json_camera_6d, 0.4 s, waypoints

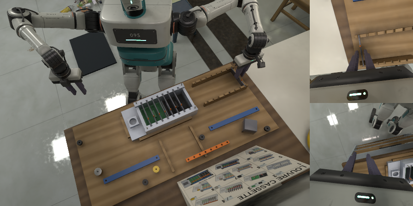R -375 -56 1013, 7 44 90, 100 -6 -5, 40. L 451 -150 1088, 7 44 90, -92 38 -12, 21. Base. Camera 1006, -7 -44 -89
{"right": {"position": [-0.375, -0.056, 1.013], "rotation": [-0.028, -0.896, 0.443, 0.997, -0.055, -0.049], "gripper": 0.040}, "left": {"position": [0.451, -0.150, 1.088], "rotation": [0.392, 0.814, -0.428, -0.917, 0.382, -0.115], "gripper": 0.021}, "base": [0.000, 0.000, 0.000]}

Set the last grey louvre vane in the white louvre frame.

{"right": {"position": [-0.375, -0.056, 1.013], "rotation": [-0.028, -0.896, 0.443, 0.997, -0.055, -0.049], "gripper": 0.040}, "left": {"position": [0.452, -0.144, 1.102], "rotation": [0.393, 0.813, -0.429, -0.917, 0.382, -0.115], "gripper": 0.000}, "base": [0.000, 0.000, 0.000]}
